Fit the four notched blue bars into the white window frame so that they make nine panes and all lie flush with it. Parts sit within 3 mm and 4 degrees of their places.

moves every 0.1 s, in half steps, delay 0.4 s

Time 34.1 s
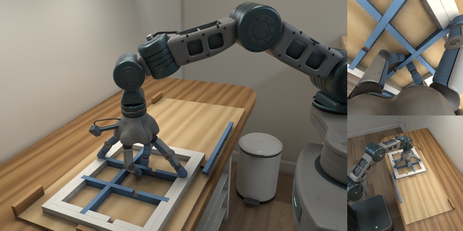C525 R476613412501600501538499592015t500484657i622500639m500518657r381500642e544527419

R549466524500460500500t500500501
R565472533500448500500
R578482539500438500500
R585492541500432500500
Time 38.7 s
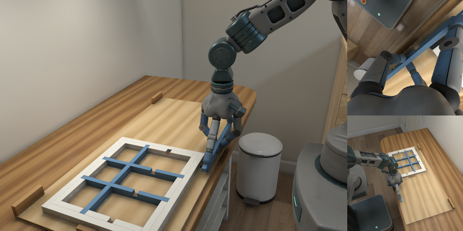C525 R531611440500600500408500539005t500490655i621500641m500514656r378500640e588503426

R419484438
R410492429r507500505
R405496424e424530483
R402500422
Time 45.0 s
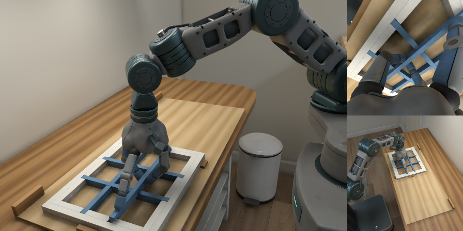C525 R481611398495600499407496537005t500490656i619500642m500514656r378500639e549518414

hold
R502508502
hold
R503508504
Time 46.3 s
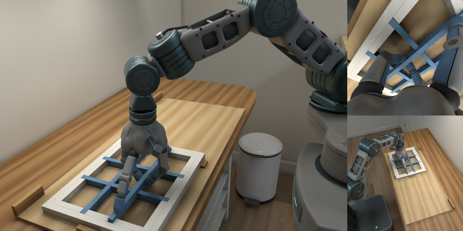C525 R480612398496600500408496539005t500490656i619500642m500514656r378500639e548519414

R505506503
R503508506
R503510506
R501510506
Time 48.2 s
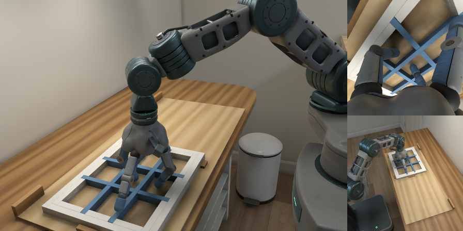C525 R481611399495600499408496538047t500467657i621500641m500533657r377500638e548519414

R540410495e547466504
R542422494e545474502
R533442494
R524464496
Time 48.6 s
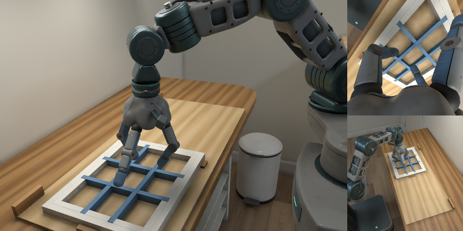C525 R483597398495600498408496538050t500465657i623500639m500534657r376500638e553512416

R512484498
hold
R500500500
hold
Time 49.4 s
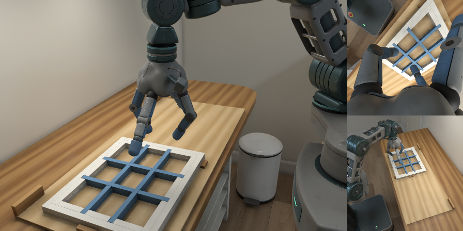C525 R492578397495600498408496538050t500465657i624500638m500534657r376500639e565504417

hold
hold
hold
hold
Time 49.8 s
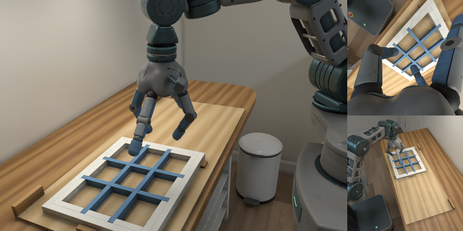C525 R492578397495600498408496538050t500465657i624500638m500534657r376500638e564504417

hold
hold
hold
hold
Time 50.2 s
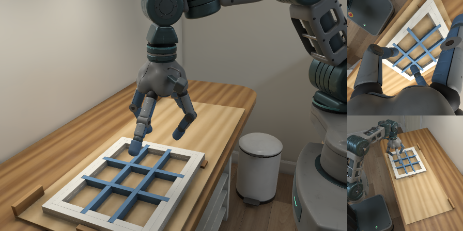C525 R492578397495600498408496538050t500465657i624500638m500534657r376500638e564504417

done
